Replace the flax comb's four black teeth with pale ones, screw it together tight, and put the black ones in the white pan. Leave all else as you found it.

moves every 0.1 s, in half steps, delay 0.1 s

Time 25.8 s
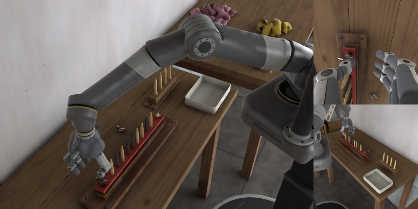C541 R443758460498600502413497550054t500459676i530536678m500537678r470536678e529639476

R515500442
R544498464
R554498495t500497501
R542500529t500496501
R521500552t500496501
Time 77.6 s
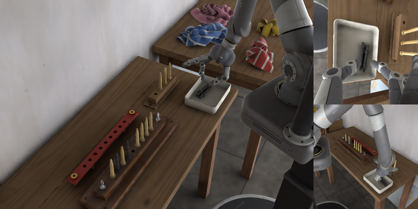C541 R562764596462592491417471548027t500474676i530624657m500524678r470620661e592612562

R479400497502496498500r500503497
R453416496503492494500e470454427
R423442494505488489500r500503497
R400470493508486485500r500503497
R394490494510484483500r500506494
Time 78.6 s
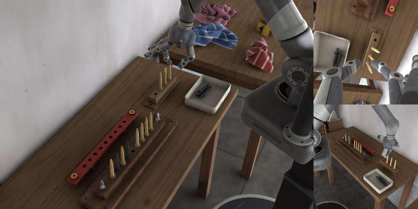C541 R520741593484599498404485525027t500474676i530625657m500524678r470624658e567603534

R429540493507490491500
R455560496505494493500
R482568500
R498564500
R504554499
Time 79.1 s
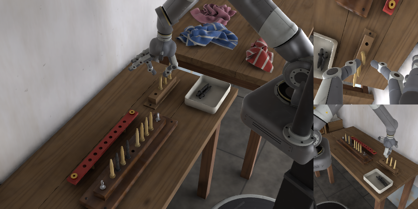C541 R506755592491600501402491518027t500474676i530625657m500524678r470624657e551615531

R502536502
hold
hold
hold
R502500500
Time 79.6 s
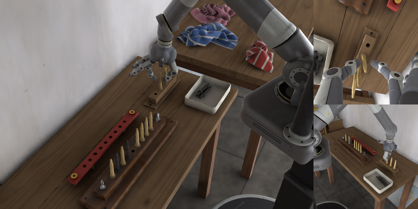C541 R507761592491600502402490518027t500474676i530625657m500524678r470624657e549620534

hold
hold
hold
R502500500
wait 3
Rt500505500m500495500
R502500498
Rt500505500m500495500
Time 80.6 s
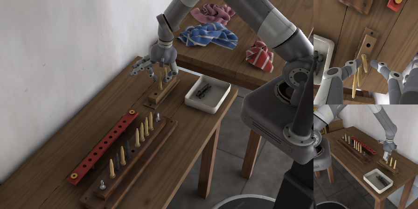C541 R507761592491600502402490518023t500475676i530625657m500522678r470624657e550620535

Rt500505500m500495500
R500500500t500505500m500495500
Rt500505500m500495500
Rt500505500m500495500
Rt500502500m500495500
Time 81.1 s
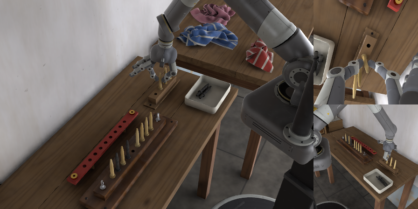C541 R507761592491600502402490518009t500483676i530625657m500515678r470624657e550619534

Rt500504498i500498502m500493497r500498501
R500498500t500509496i500493506m500486493r500495504
R500482500t500513494i500493506m500480490r500493506
R500462500i500492506m500481491r500492506
R500444500t500513495i500492506r500492506
R500434500i500492506r500492506
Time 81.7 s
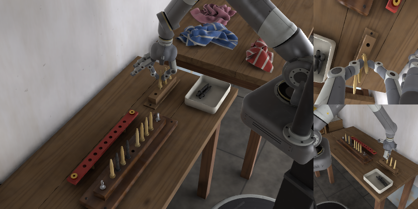C541 R507757592490600502402490518006t500484675i530618663m500513677r470618663e551617533

R500416500i500492505r500492505
R499402496i500492505r500492505e527452462
R495400478i500492505r500492505e526452452
R488410457i500492505r500492505
R481436430i500492504r500492504
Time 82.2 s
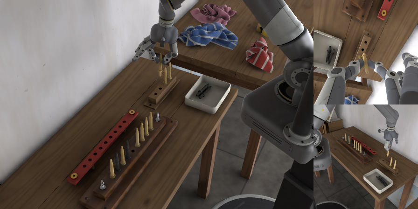C541 R507733590490599502402490518006t500484675i530605671m500513677r470605671e558605524

R474464409
R471484399i500496502r500496502
R468494397i500496501r500496502
R470500395
R470500397500498500500
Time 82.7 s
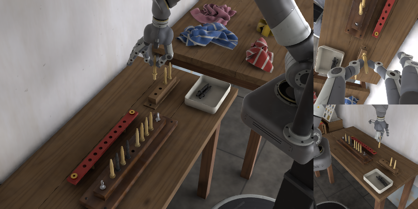C541 R500723566490600502402490518006t500484675i530596676m500513677r470597676e563596509

R470498395
R470498397e501494449
R470500397e499498450
R470500395e502500453
R472498397
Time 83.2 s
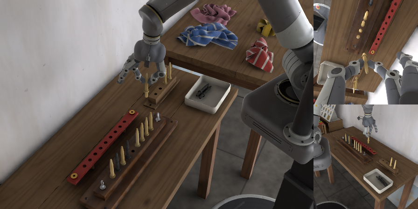C541 R491723537490600502402490517006t500484675i530594676m500513677r470595677e565594495

R470498397
R470498397
R470500397
R470502397
R473512405
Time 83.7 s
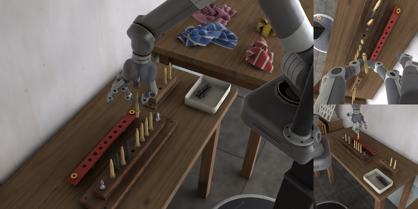C541 R483723508490600502402490517006t500484675i530594676m500513677r470594677e565594483

R482546436
R490576473e457534479
R497590496498500500500
R500586502
R502570502
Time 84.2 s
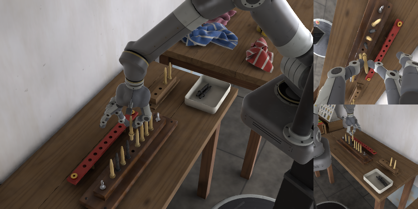C541 R479737493491600502402491517006t500484675i530594676m500513677r470594677e556602475

R502550502
R502524502
hold
hold
hold
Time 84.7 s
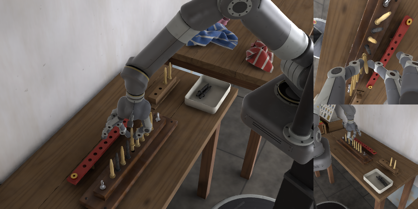C541 R479749493491600502402491517006t500484675i530594676m500513677r470594677e550607476

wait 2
R500502502
R502504502498500498500
R502506502
R500508502
R500510500
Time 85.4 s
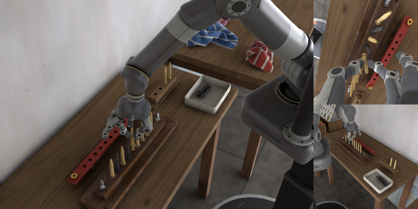C541 R479750493491600501402491517006t500484675i530594676m500513677r470594677e550607477

R500512500
R500516500
R500520500
R502522500
R502522500
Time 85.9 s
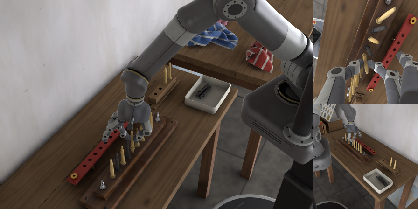C541 R479754493491600501402491517006t500484675i530594676m500513677r470594677e547610477

R500518502
R500512502
hold
hold
hold
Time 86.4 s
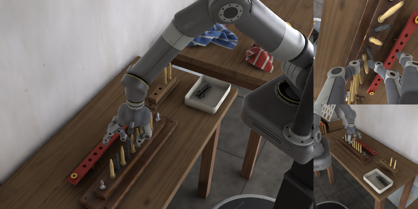C541 R479758494491600501402491517006t500484675i530594676m500513677r470594677e545612478

Rt500510496m500486494
Rt500503499m500495498
Rt500499500m500501500
Rt500498500m500502500
Rt500496500m500502500
Rt500495500m500503500
Rt500491500i500514493m500508500r500515492
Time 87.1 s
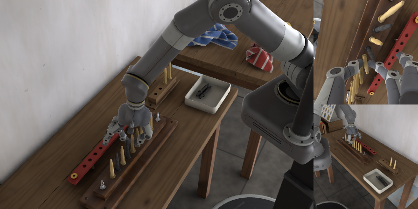C541 R479758494491600501402491517012t500481676i530594676m500516678r470594677e545612478

Rt500493500i500517491r500522487
Ri500521488r500523486
Ri500514491r500516489
Ri500512491r500509492
Ri500508493r500505496
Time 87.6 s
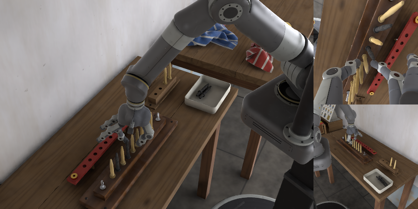C541 R479758494491600501402491517027t500474676i530617663m500524678r470621660e545612478

Ri500506495r500504496
Rr500503497
Rr500505496
hold
R500498500
hold
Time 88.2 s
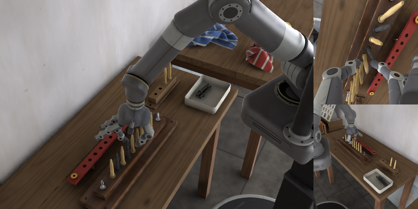C541 R479758494491600501402491517027t500474676i530624657m500524678r470622659e545612478

R498498498
R492496485
R484494470502500502500
R479498466
R482502468
